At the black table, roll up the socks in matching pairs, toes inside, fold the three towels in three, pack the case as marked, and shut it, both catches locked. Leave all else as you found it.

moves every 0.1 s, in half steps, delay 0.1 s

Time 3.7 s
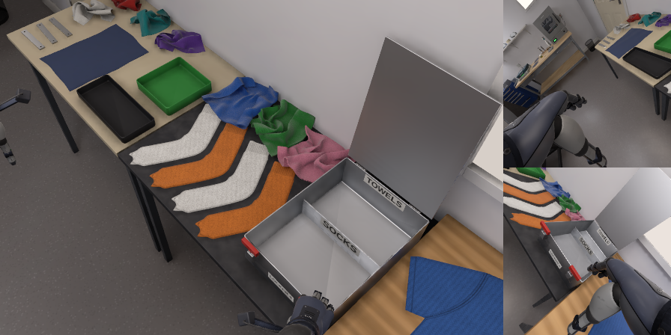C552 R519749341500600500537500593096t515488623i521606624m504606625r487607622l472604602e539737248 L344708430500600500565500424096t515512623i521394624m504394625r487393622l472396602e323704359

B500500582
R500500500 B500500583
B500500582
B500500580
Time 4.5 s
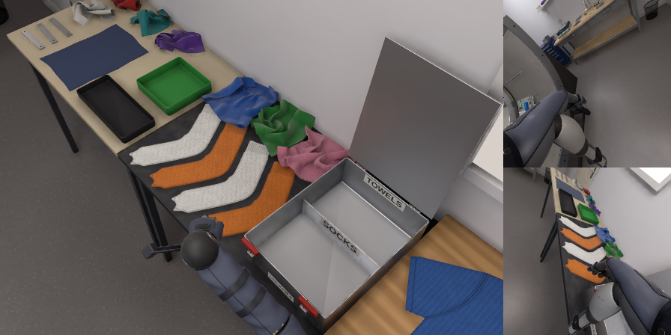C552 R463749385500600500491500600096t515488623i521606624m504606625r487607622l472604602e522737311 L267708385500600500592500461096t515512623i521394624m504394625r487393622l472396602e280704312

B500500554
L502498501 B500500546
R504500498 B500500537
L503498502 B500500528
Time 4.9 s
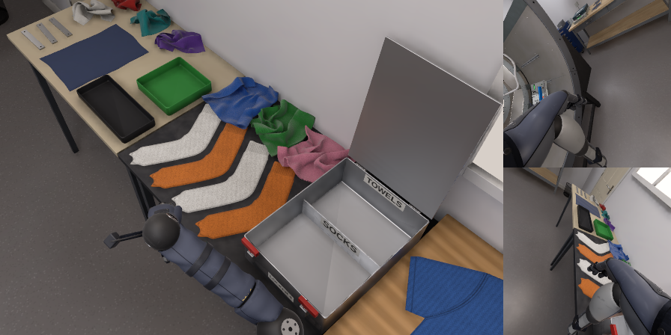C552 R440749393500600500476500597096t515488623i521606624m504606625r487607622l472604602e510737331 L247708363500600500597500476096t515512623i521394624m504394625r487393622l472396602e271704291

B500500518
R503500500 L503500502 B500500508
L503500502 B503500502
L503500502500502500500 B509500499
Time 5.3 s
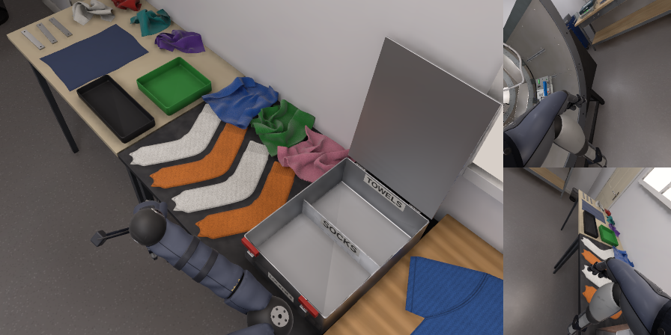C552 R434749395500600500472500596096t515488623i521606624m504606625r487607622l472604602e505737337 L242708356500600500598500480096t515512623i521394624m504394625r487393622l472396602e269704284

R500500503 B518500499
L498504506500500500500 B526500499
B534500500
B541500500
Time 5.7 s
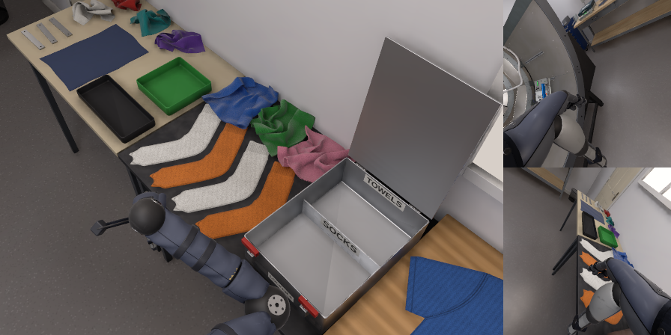C552 R432749402500600500472500596096t515488623i521606624m504606625r487607622l472604602e503737343 L240708364500600500598500480096t515512623i521394624m504394625r487393622l472396602e267704291

L499500502 B547500500
B553500499
B559500499
B564500500
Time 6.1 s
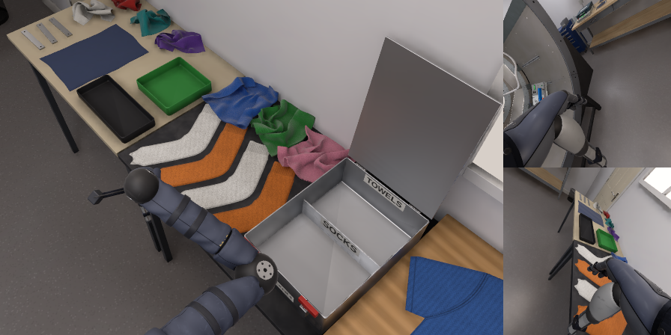C552 R427749422500600500472500596096t515488623i521606624m504606625r487607622l472604602e498737362 L234708384500600500598500480096t515512623i521394624m504394625r487393622l472396602e261704309

B567500500
B569500500
B571500500
B573500500
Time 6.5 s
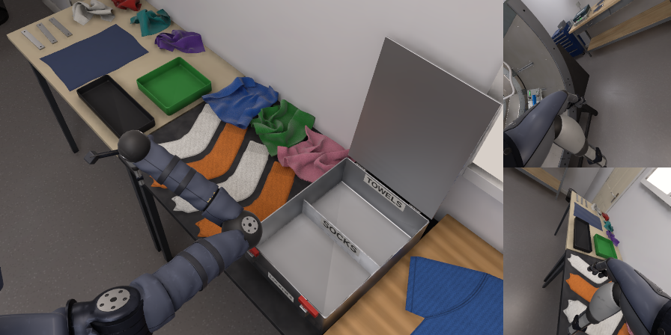C552 R418749451500600500472500596096t515488623i521606624m504606625r487607622l472604602e490737389 L226708412500600500598500480096t515512623i521394624m504394625r487393622l472396602e253704337

B573500499
B572500499
B569500499
B567500500
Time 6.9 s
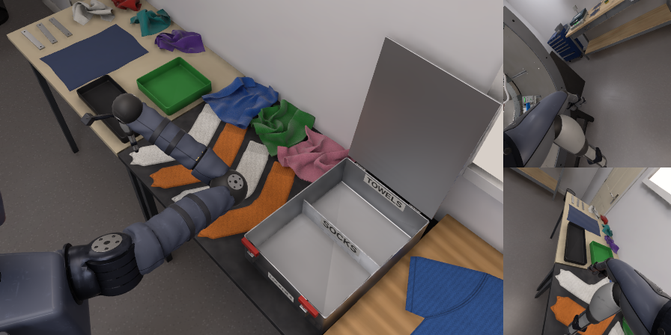C552 R410749480500600500472500596096t515488623i521606624m504606625r487607622l472604602e482737419 L218708443500600500598500480096t515512623i521394624m504394625r487393622l472396602e245704366

B563500500
B559500500
B553500500
B547500500
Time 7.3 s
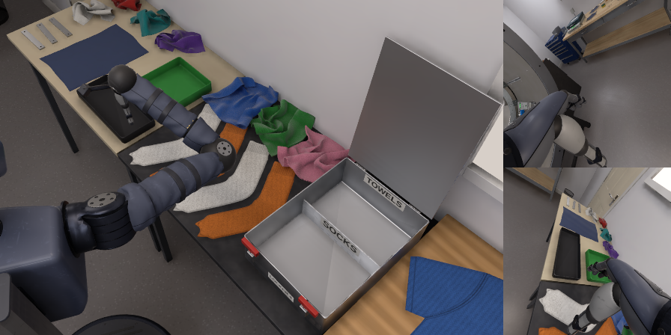C552 R403749506500600500472500596096t515488623i521606624m504606625r487607622l472604602e474737445 L210708468500600500598500480096t515512623i521394624m504394625r487393622l472396602e237704393

B540500500
B533500500
B526500500
B518500500
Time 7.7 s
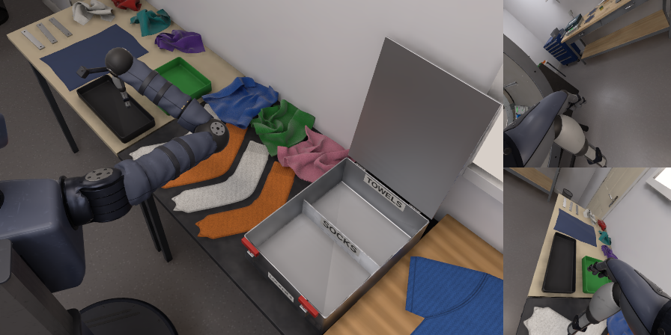C552 R398749521500600500472500596096t515488623i521606624m504606625r487607622l472604602e469737462 L206708484500600500598500480096t515512623i521394624m504394625r487393622l472396602e232704410

B509500500
B502500498
B500500492
B500500482
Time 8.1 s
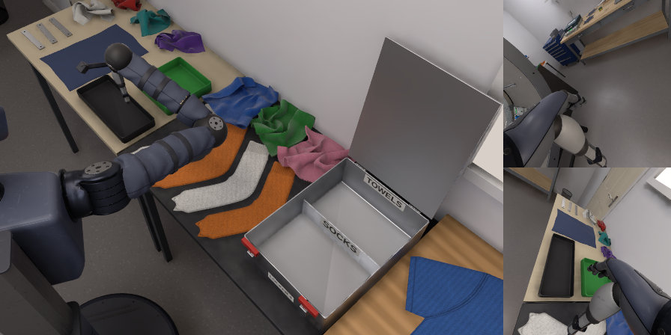C552 R398749524500600500472500596096t515488623i521606624m504606625r487607622l472604602e468737466 L205708487500600500598500479096t515512623i521394624m504394625r487393622l472396602e231704415

B500500472
R503504502 L503502507 B500500464
R504502501 L505500503 B500500456
R504498498 B500500448
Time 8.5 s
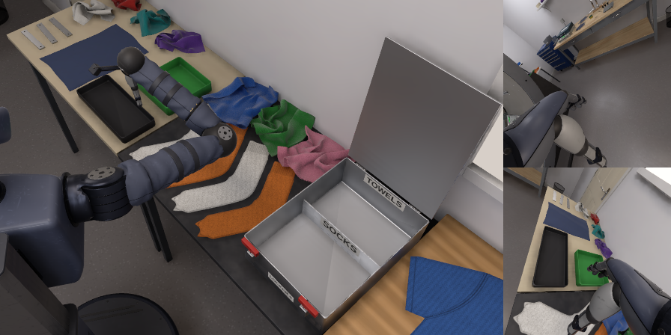C552 R411749521500600500481500598096t515488623i521606624m504606625r487607622l472604602e474737458 L216708501500600500596500471096t515512623i521394624m504394625r487393622l472396602e234704424

B500500441
L502498501 B500500435
B500500430
R503500500 B500500425
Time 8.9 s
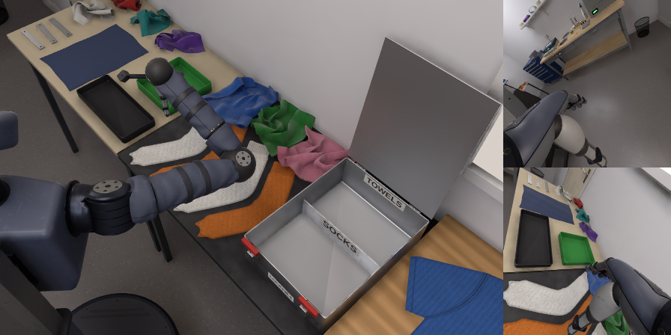C552 R436749509500600500499500600096t515488623i521606624m504606625r487607622l472604602e487737438 L241708525500600500589500454096t515512623i521394624m504394625r487393622l472396602e245704445

B500500421
L502498497 B500500418
B500500417
B500500416
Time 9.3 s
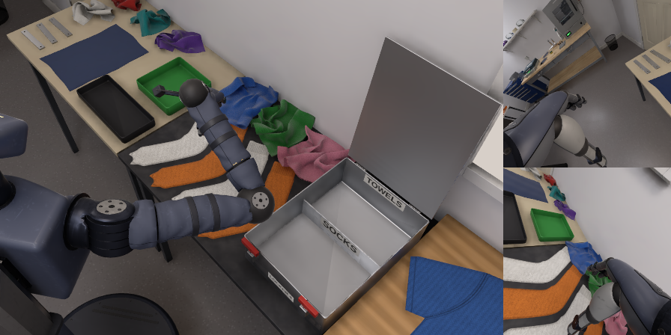C552 R466749488500600500522500597096t515488623i521606624m504606625r487607622l472604602e498736407 L279708549500600500576500435096t515512623i521394624m504394625r487393622l472396602e264704471

L500500500 B500500417
L500500500 B500500418
B500500421
R498500499 B500500424
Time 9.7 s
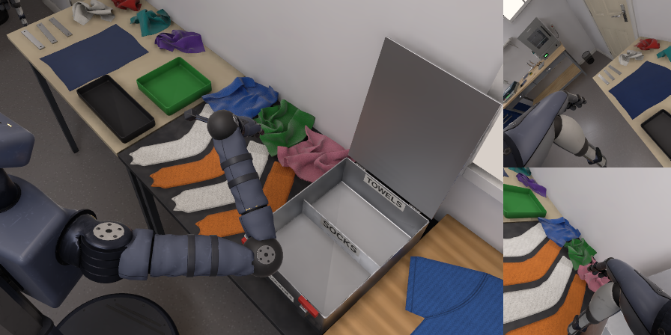C552 R490749460500600500545500589096t515488623i521606624m504606625r487607622l472604602e501736373 L324708564500600500557500418096t515512623i521394624m504394625r487393622l472396602e290704492

B500500429
B500500435
L497500500 B500500441
L496500499 B500500448
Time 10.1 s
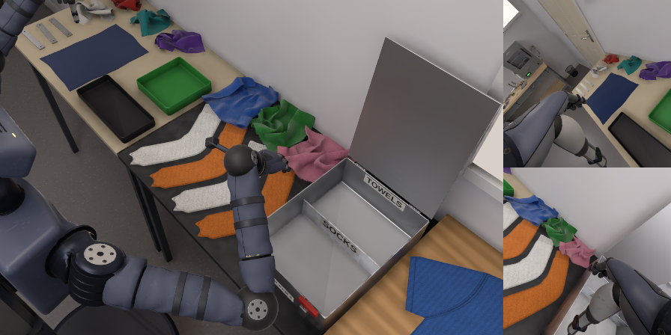C552 R504749432500600500563500578096t515488623i521606624m504606625r487607622l472604602e497736343 L364708568500600500539500408096t515512623i521394624m504394625r487393622l472396602e316704504

B500500456
R499498502 B500500465
L497500500 B500500473
R498500503 L496500502 B500500482
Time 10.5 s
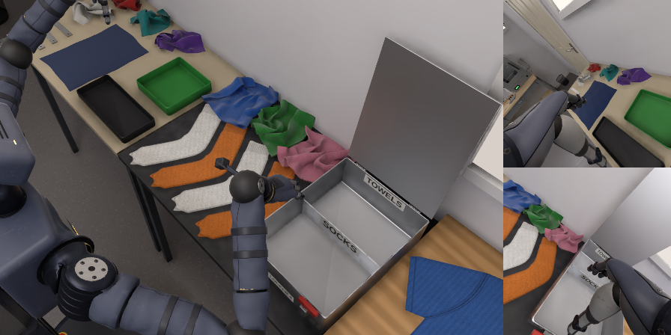C552 R510749414500600500572500570096t515488623i521606624m504606625r487607622l472604602e492736325 L387708566500600500528500404096t515512623i521394624m504394625r487393622l472396602e334704509

B500500491
R498500503 L496500502
hold
hold
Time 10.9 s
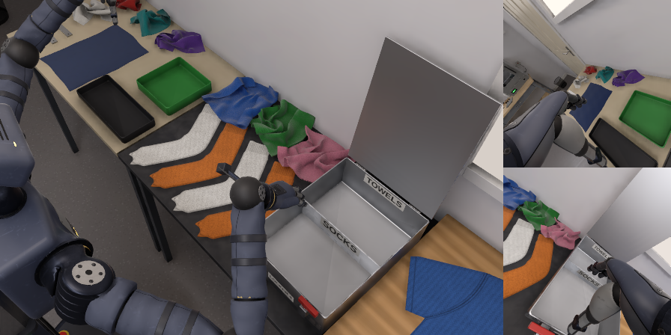C552 R511749411500600500573500568096t515488623i521606624m504606625r487607622l472604602e490737321 L391708566500600500525500403096t515512623i521394624m504394625r487393622l472396602e338705510

hold
hold
B502500500
B512500500
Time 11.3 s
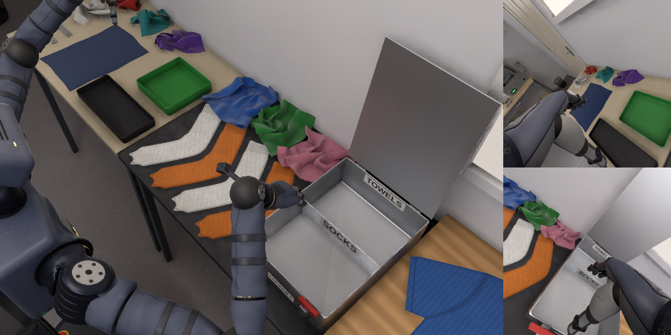C552 R511749411500600500573500568096t515488623i521606624m504606625r487607622l472604602e490737322 L391708566500600500525500403096t515512623i521394624m504394625r487393622l472396602e338705510

B528500500
B542500500
B546500500
B541500500
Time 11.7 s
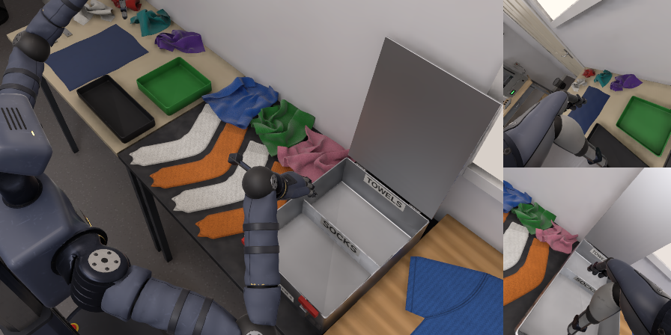C552 R520749419500600500573500568096t515488623i521606624m504606625r487607622l472604602e498737329 L400708574501600500525500403096t515512623i521394624m504394625r487393622l472396602e345705517

B528500500
hold
hold
hold
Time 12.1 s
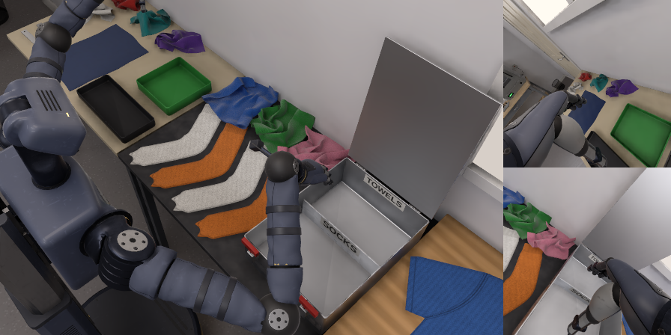C552 R528750427499600499573501568096t515488623i521606624m504606625r487607622l472604602e507737337 L409709583499600499525499403096t515512623i521394624m504394625r487393622l472396602e354705526

hold
hold
hold
hold
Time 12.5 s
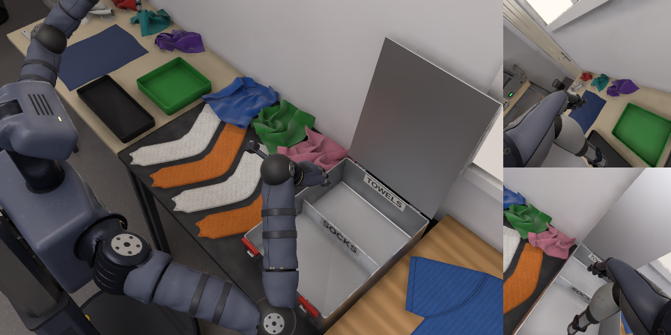C552 R527749426500600500573500568096t515488623i521606624m504606625r487607622l472604602e506737337 L408708581500600500525500403096t515512623i521394624m504394625r487393622l472396602e354705525

hold
hold
hold
hold
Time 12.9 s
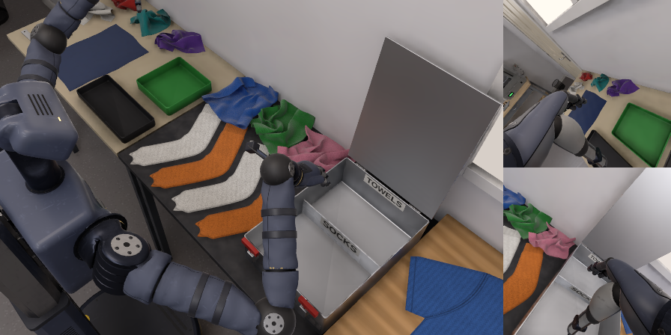C552 R527749426500600500573500568096t515488623i521606624m504606625r487607622l472604602e507737337 L407708581500600500525500403096t515512623i521394624m504394625r487393622l472396602e354705525

R500502503
R495500504503500502500
R486502510507498507500
R480506518511498512500e499500494
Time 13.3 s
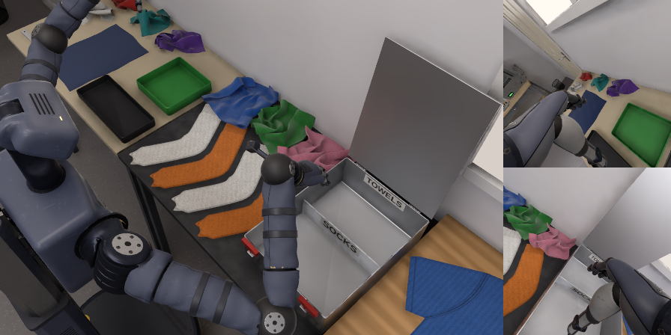C552 R526749427499600501573500568096t515488623i521606624m504606625r487607622l472604602e507737337 L407708581500600500525500403096t515512623i521394624m504394625r487393622l472396602e354705525

R472508527515498517500e499500494
R466508532520498524500e497504493
R455508537524498529500e496506492
R448504539529500535500e495508494
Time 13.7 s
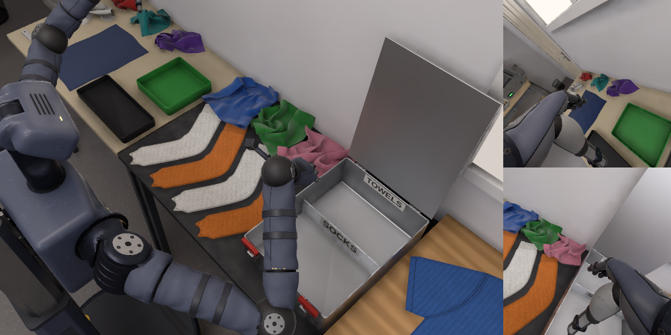C552 R519751433484598513572502569096t515488623i521606624m504606625r487607622l472604602e506737336 L407708581500600500525500403096t515512623i521394624m504394625r487393622l472396602e354705525

R440498544531502543500e495508489
R436492546533502550500e495506489
R433482544535506558500e494506491
R433472541535508566500e494508488
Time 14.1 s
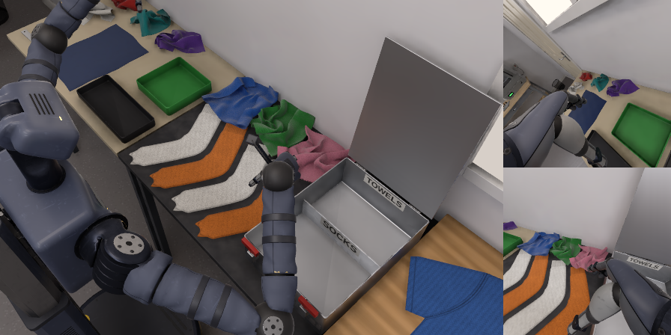C552 R505750443454582534571510570096t515488623i521606624m504606625r487607622l472604602e505739335 L407708581500600500525500403096t515512623i521394624m504394625r487393622l472396602e354705525

R438460540536512574500e494506488
R447450538536516581500e493508485
R460440533535520590500e492508487
R479434527532522598500e491508484
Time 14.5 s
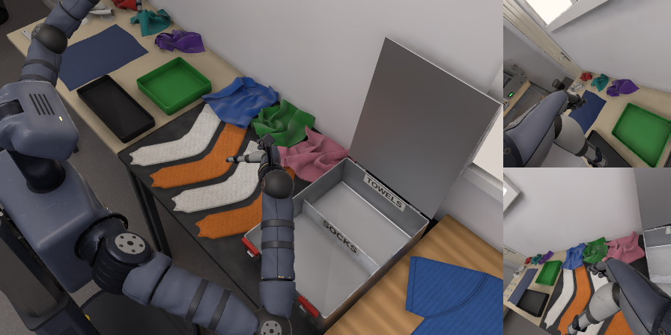C552 R491739452425535556566532568096t515488623i521606624m504606625r487607622l472604602e504740332 L407708581500600500525500403096t515512623i521394624m504394625r487393622l472396602e354705525

R502434521530526604500e491506484
R527438514527530609500e490510486
R553448508525532615500e490510483
R578464500523536618500e490508483
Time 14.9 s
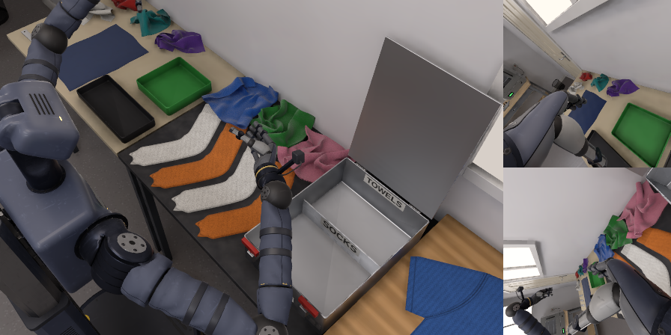C552 R493722457439465571542562567096t515488623i521606624m504606625r487607622l472604602e502742329 L407708581500600500525500403096t515512623i521394624m504394625r487393622l472396602e354705525

R583478497521532620500e492508490
R566482500523522621500
R550490505520514621500
R539506510518510622500
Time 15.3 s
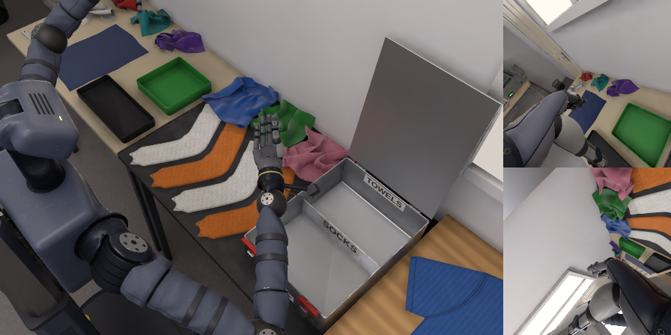C552 R512716457505427569494568573096t515488623i521606624m504606625r487607622l472604602e501744328 L407708581500600500525500403096t515512623i521394624m504394625r487393622l472396602e354704525

R534528511515510622500
R525550510509510621500
R511570508503510619500
R495584507499510616500
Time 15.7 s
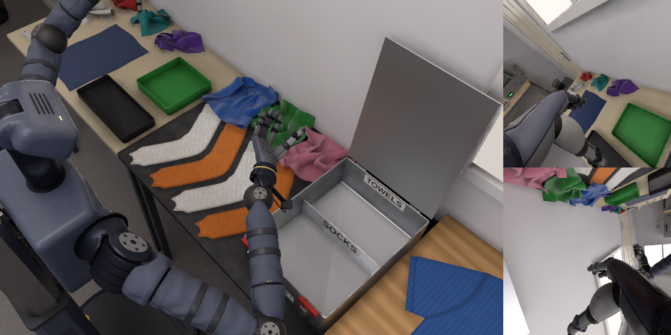C552 R521724459567457561451535579096t515488623i521606624m504606625r487607622l472604602e502747332 L407708581500600500525500403096t515512623i521394624m504394625r487393622l472396602e354704525

R479594505494510610500
R462598503489512604500
R446596497485512599500
R434592490481512594500
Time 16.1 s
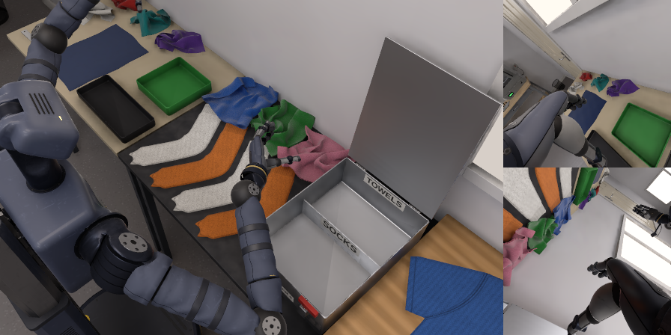C552 R515747460581523554445496583096t515488623i521606624m504606625r487607622l472604602e502750336 L407708581500600500525500403096t515512623i521394624m504394625r487393622l472396602e354704525

R425586485477510586500
R417576479474510579500
R415566475473510571500
R417556469471508563500
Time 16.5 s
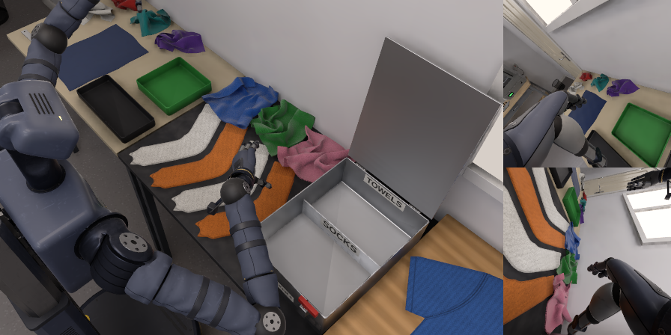C552 R498767455553575539460481590096t515488623i521606624m504606625r487607622l472604602e502753340 L407708581500600500525500403096t515512623i521394624m504394625r487393622l472396602e354704525

R421544467470506554500
R426534466471506548500
R434528466471506541500
R441522469474504533500
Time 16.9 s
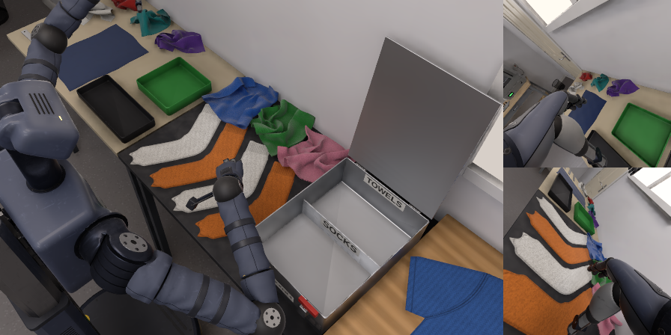C552 R480777447522596519471488595096t515488623i521606624m504606625r487607622l472604602e502755343 L407708581500600500525500403096t515512623i521394624m504394625r487393622l472396602e354704525

R451514473479502527500
R461510475482502522500
R470506479486502517500
R480504486490502510500
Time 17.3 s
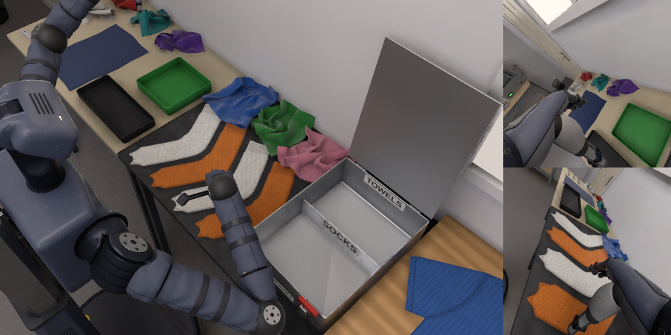C552 R470780441504600503474498597096t515488623i521606624m504606625r487607622l472604602e502756345 L407708581500600500525500403096t515512623i521394624m504394625r487393622l472396602e354704525

R490502493
R497500498499500502500
R500500500
hold
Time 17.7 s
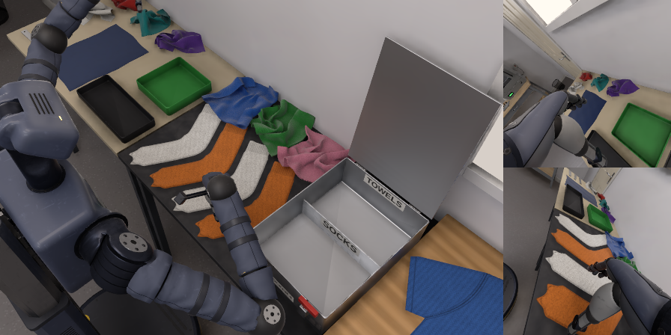C552 R468781439500600500475500597096t515488623i521606624m504606625r487607622l472604602e502756345 L407708581500600500525500403096t515512623i521394624m504394625r487393622l472396602e354704525

hold
Rt500506501i500494501m500493500r500493500l500495503 L523514474500514500500t500494501i500506501m500507500r500507500l500505503
Rt500512501i500488501m500488500r500488500l500491505 L545530449500528500500t500489501i500512501m500512500r500512500l500509505
Rt500512501i500486501m500488500r500488500l501491504 L555538438500532500500t500488501i500514501m500512500r500512500l501509504
